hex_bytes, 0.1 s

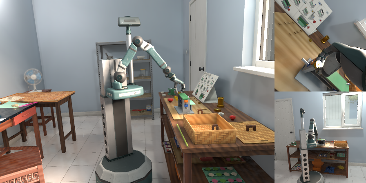R 366 383 1782, 0 100 -2, 100 0 4, 20, tips 6 23 123, 22 56 122, 6 59 122. Base. Camera 543, -1 20 98, 100 5 0

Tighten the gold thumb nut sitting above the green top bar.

8017FE8067FC8858CEF2E800800800800800800800800800800800800
